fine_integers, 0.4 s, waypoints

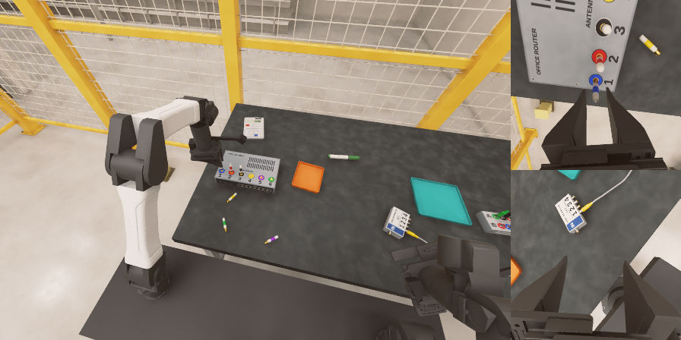R 237 -370 184, 49 -21 -85, -81 -48 -35, 75. L 485 253 99, 0 0 -100, -97 -24 0, 27. Camera 27 17 699, 59 14 -79, 22 -98 0
23708,-36963,18404,-24915,15621,-8416,7500,48477,25329,9916,-24747,19276,-1,2740

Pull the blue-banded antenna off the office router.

23704,-36968,18399,-24915,15625,-8415,7500,48409,25685,9885,-14690,27727,-60,2739
